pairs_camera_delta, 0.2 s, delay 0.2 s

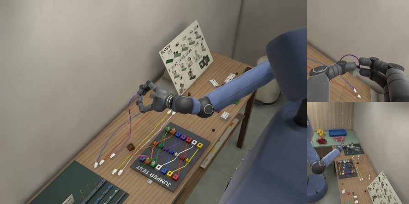R -65 -32 1681, -75 -17 64, 32 -94 13, 5, tips 0 -15 158, 15 11 158, -15 15 160. Base. Camera 1445, -1 -72 -69

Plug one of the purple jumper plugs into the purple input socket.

position x=-32 y=+77 z=-58 rotation rx=-3.1 ry=-6.7 rz=+10.9 grip=-5 thumb thumb_x=+0 thumb_y=+4 thumb_z=-2 index index_x=+0 index_y=+0 index_z=+0 middle middle_x=+0 middle_y=-6 middle_z=-3 | base forward=+0 left=+0 turn_left=+0.0
